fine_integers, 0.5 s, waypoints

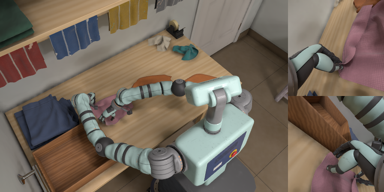R 516 256 844, 4 12 -99, 21 97 13, 34, tips 13 16 104, 18 62 105, 3 63 105. L 680 260 823, 1 -1 -100, -70 71 -2, 0, tips 13 -30 105, 18 -40 105, 3 -37 105. Base. Camera -114 496 2052, 44 -35 -83, -60 -80 2
51616,25646,84429,3309,30957,1985,3418,1275,1606,10419,1774,6244,10534,316,6323,10513,68012,25966,82338,-11935,28984,-293,0,1340,-2971,10546,1790,-4034,10486,336,-3699,10511,0,0,0

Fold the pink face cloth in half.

54347,21731,87724,3516,31122,1058,3425,1269,1619,10419,1777,6236,10537,320,6369,10520,67991,25986,82334,-11936,28981,-298,0,1757,-6746,8395,1454,-1725,9121,507,-2592,9779,1,-1,1
